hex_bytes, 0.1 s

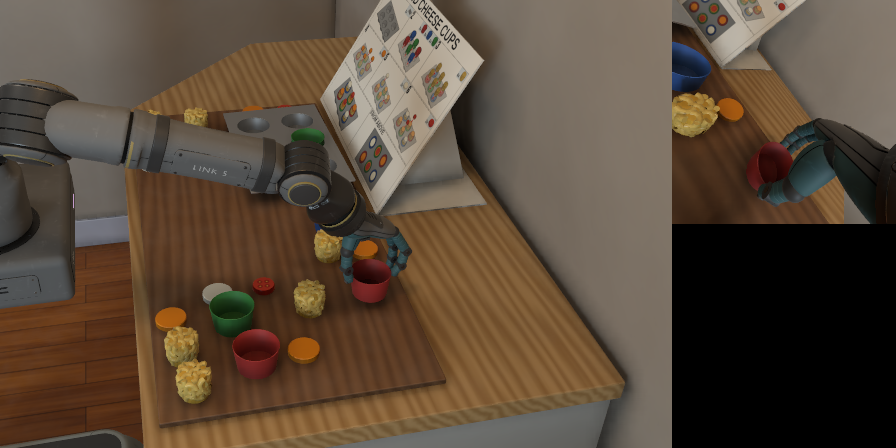R 68 729 933, 0 100 0, 91 0 41, 52, tips 12 7 104, 18 71 105, 3 72 106. Base. Camera 788, 2 57 82, 100 -3 0

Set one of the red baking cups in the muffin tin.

8F98387827FF8037A38A2800800800800800800800800800800800800
